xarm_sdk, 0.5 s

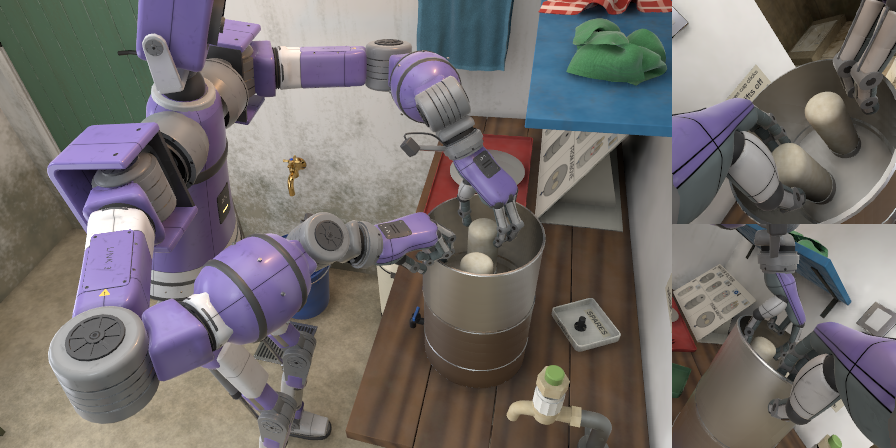R 461 -121 295, 34 25 -91, 73 53 42, 22, tips 15 29 125, 23 66 125, 6 65 126, -10 40 66. L 538 -17 276, 0 1 -100, -83 55 1, 52, tips 15 -14 124, 24 -81 125, 6 -81 125, -10 -40 66. Base. Camera 538 -721 921, -26 70 -66, 96 25 -12
right.set_servo_cartesian([460.6, -120.5, 294.9, 155.0, 0.0, 125.9])
right.set_gripper_position(194)
right.move_thumb(15.1, 28.6, 124.6)
right.move_index(23.4, 66.1, 125.2)
right.move_middle(6.2, 65.0, 125.7)
right.move_ring(-9.9, 40.3, 66.0)
left.set_servo_cartesian([538.2, -17.1, 275.8, 179.6, 0.2, -123.5])
left.set_gripper_position(464)
left.move_thumb(15.5, -13.6, 124.3)
left.move_index(24.0, -81.1, 125.3)
left.move_middle(6.4, -81.0, 125.0)
left.move_ring(-9.9, -40.5, 65.9)
base.move(0.0, 0.0, 0.0)

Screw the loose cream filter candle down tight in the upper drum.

right.set_servo_cartesian([461.1, -120.7, 294.7, 155.0, 0.0, 125.9])
right.set_gripper_position(33)
right.move_thumb(15.2, 38.3, 124.6)
right.move_index(23.4, 58.4, 125.2)
right.move_middle(6.2, 53.4, 125.8)
right.move_ring(-9.9, 40.2, 65.4)
left.set_servo_cartesian([538.6, -18.4, 276.4, 180.1, 0.5, -90.0])
left.set_gripper_position(435)
left.move_thumb(14.5, -14.3, 124.3)
left.move_index(24.1, -78.8, 125.3)
left.move_middle(6.4, -80.0, 125.0)
left.move_ring(-9.9, -40.5, 66.0)
base.move(-0.1, 0.0, 0.0)
